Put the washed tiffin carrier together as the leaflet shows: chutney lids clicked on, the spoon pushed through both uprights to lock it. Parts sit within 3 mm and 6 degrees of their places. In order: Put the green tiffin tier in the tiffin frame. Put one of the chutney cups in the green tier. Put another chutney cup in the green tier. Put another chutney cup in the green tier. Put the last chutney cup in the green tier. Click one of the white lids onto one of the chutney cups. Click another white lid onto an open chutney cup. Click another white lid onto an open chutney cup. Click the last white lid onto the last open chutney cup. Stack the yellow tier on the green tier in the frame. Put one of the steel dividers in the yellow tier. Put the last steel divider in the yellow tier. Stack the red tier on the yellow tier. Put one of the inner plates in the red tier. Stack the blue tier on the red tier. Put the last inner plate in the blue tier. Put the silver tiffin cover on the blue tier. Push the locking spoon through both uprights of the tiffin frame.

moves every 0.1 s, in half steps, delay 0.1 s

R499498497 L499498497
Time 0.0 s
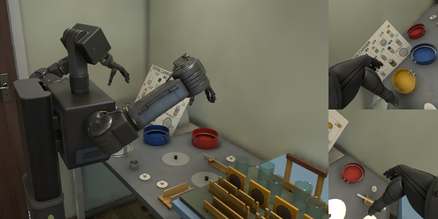C522 R541635605500600500588500548081t513490603i518589604m503590605r489590602l476588586e522583517 L446639677500600500412500452081t513510603i518411604m503410605r489410602l476412586e361628647

R508502486501498498500
R524508467502496497500
R544516444505494496500
R562522425506492494500
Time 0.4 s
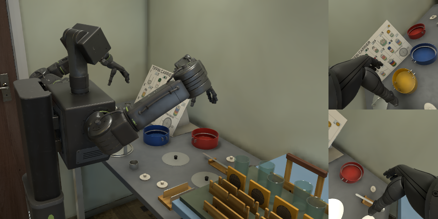C522 R544636602501600501587499549081t513490603i518589604m503590605r489590602l476588586e523584515 L446639677500600500412500452081t513510603i518411604m503410605r489410602l476412586e361628647

R571526414507490492500e527522409
R574528409506488490500e523524405
R574528409506488490500e517526403
R574528409506488490500e514534404
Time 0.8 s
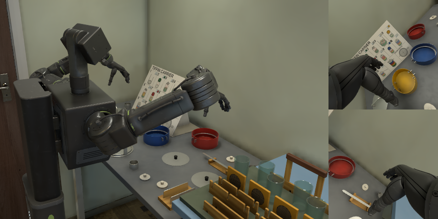C522 R556641588506600505583492555081t513490603i518589604m503590605r489590602l476588586e528587499 L446639677500600500412500452081t513510603i518411604m503410605r489410602l476412586e361628647

R575528410506488490500e509538408
R576528408506488490500e505542411
R574528409508490491500e500540417
R572526412507490492500
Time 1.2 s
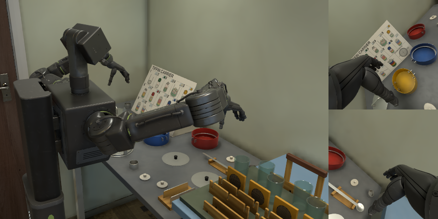C522 R570646572512599509578485560081t513490603i518589604m503590605r489590602l476588586e530593482 L446639677500600500412500452081t513510603i518411604m503410605r489410602l476412586e361628647

R560522424505492491500
R546518444504494493500
R527510465
R513504482501498498500
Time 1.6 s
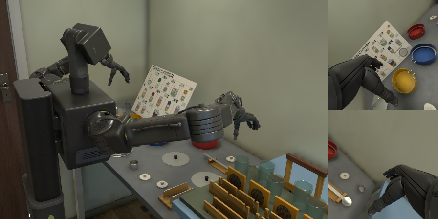C522 R581650560515598513575480563081t513490603i518589604m503590605r489590602l476588586e529600470 L446639677500600500412500452081t513510603i518411604m503410605r489410602l476412586e361628647

hold
hold
hold
hold
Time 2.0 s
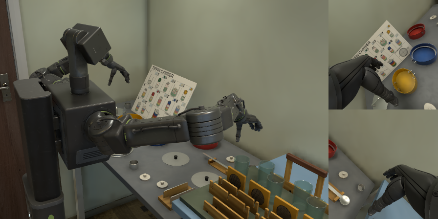C522 R582650559516598513574479564081t513490603i518589604m503590605r489590602l476588586e529601469 L446639677500600500412500452081t513510603i518411604m503410605r489410602l476412586e361628647

hold
hold
R498498496
hold
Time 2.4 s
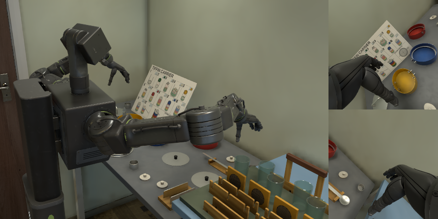C522 R582650559516598513574479564081t513490603i518589604m503590605r489590602l476588586e529601469 L446639677500600500412500452081t513510603i518411604m503410605r489410602l476412586e361628647

hold
hold
R498498499 B499500501
B492501509
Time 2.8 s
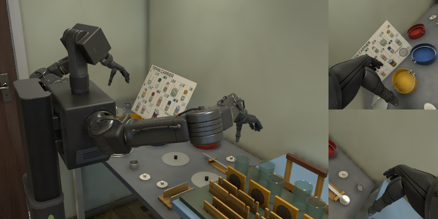C522 R581650559516598513574479564081t513490603i518589604m503590605r489590602l476588586e529601469 L446639677500600500412500452081t513510603i518411604m503410605r489410602l476412586e361628647

B481503522
B468504536
B456505549
B446505559
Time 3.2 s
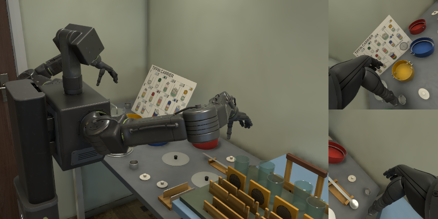C522 R571651568514598514569480569081t513490603i518589604m503590605r489590602l476588586e525601472 L427639675499600500416499446081t513510603i518411604m503410605r489410602l476412586e347629640

B440505567
B436505571
B436506572
B438506570
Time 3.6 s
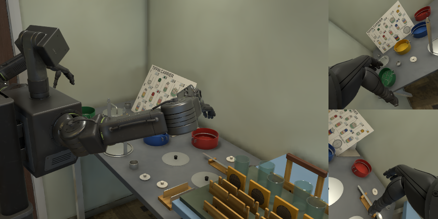C522 R536650586512598517554479582081t513490603i518589604m503590605r489590602l476588586e513601483 L374639662500600500429500430081t513510603i518411604m503410605r489410602l476412586e306629614

B443505564
B450505556
B460504544
B472503531
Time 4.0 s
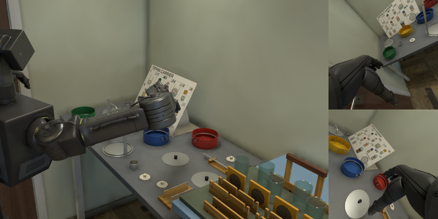C522 R503650596508598519538479590081t513490603i518589604m503590605r489590602l476588586e498601491 L330639642500600500442500418081t513510603i518411604m503410605r489410602l476412586e271628581

B486502516
hold
hold
hold
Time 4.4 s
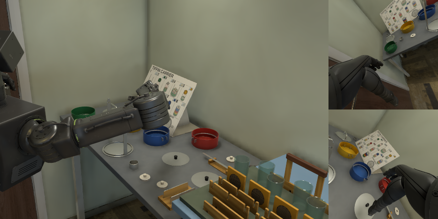C522 R496650597508598519534479592081t513490603i518589604m503590605r489590602l476588586e493601493 L321639636500600500446500416081t513510603i518411604m503410605r489410602l476412586e261628569

hold
hold
hold
hold
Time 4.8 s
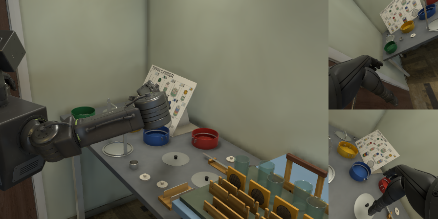C522 R496650597508598519535479592081t513490603i518589604m503590605r489590602l476588586e493601493 L321639636500600500446500416081t513510603i518411604m503410605r489410602l476412586e261628569

hold
hold
hold
hold
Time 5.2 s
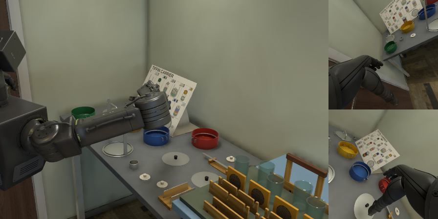C522 R496650598507598519535479592081t513490603i518589604m503590605r489590602l476588586e493601493 L321639636500600500446500416081t513510603i518411604m503410605r489410602l476412586e261628570

hold
L500502500
L501506503499498497500
L502510508499498495500e502510504
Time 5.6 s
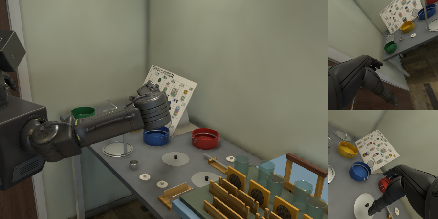C522 R496650598507598519535479592081t513490603i518589604m503590605r489590602l476588586e493601493 L321639637500600500446500416081t513510603i518411604m503410605r489410602l476412586e261628569

L503516511498496492500e502518504
L505522515497496489500e507522508
L508528518498494487500e506526506
L510534522497494485500e508530507
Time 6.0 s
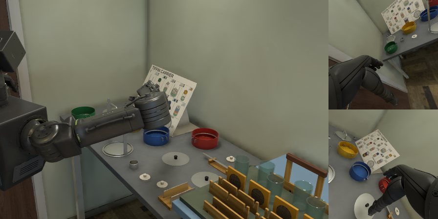C522 R496650598507598519535479592081t513490603i518589604m503590605r489590602l476588586e493601493 L322643639505600498448501415081t513510603i518411604m503410605r489410602l476412586e261631570

L516540523496496484500e510534510
L523544527496496484500e514538515
L531548530497496482500e518540520
L539552532495496481500e520540521
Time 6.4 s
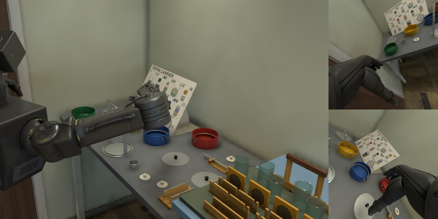C522 R496650598508598519535479592081t513490603i518589604m503590605r489590602l476588586e493601493 L326650644515599496450504413081t513510603i518411604m503410605r489410602l476412586e263636572

L549556531495498481500e526542527
L560556532497500482500e530542531
L573558530497502482500e536540537
L582556529498504483500e540538539
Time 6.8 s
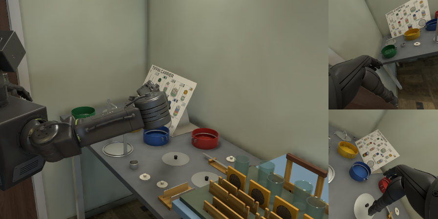C522 R496650598508598519535479592081t513490603i518589604m503590605r489590602l476588586e493601493 L335660650526596492452506413081t513510603i518411604m503410605r489410602l476412586e267643577

L591552527499506486500e544534544
L599548525503508488500e548526549
L605544522503510490500e552520551
L607538518505512491500e553512552
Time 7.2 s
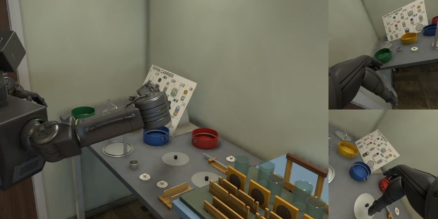C522 R496650598508598519535479592081t513490603i518589604m503590605r489590602l476588586e493601493 L351669655533594490449509415081t513510603i518411604m503410605r489410602l476412586e275649584

L607532515507514495500e555504553
L603526513510514499500e552492553
L596522514512514503500e553486552
L587516513514512504500e550478550
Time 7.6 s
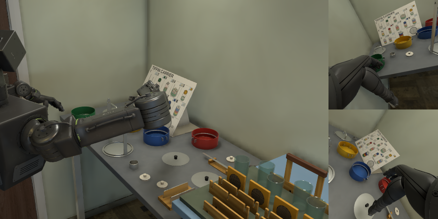C522 R496650598508598519535479592081t513490603i518589604m503590605r489590602l476588586e493601493 L370675658533594491442513420081t513510603i518411604m503410605r489410602l476412586e284650594

L578512513515512506500e547472546
L566508513517512507500e541468540
L553504517519510511500e539464536
L543502518519510511500e533462531
